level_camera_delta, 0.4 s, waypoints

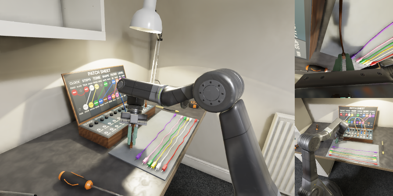R -47 397 557, -4 87 -49, 100 8 5, 10. Camera 1183, 2 33 94, 100 -5 0

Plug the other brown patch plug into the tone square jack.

R500435518545473525490
